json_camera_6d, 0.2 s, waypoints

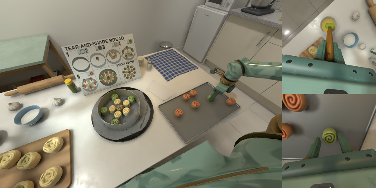R 441 13 633, -1 63 78, 73 -53 43, 48. L -679 85 251, -24 49 84, 45 -71 54, 19. Base. Head -23 51. Camera 548, 0 -62 -78
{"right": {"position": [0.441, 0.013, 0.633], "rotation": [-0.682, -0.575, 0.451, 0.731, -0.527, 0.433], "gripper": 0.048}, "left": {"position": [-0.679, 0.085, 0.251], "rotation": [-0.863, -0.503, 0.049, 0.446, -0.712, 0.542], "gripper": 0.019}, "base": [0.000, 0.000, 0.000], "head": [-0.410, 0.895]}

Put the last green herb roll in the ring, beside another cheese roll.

{"right": {"position": [0.440, 0.025, 0.648], "rotation": [-0.682, -0.576, 0.451, 0.731, -0.535, 0.423], "gripper": 0.045}, "left": {"position": [-0.679, 0.085, 0.251], "rotation": [-0.863, -0.503, 0.048, 0.446, -0.713, 0.542], "gripper": 0.010}, "base": [0.000, 0.000, 0.000], "head": [-0.410, 0.895]}
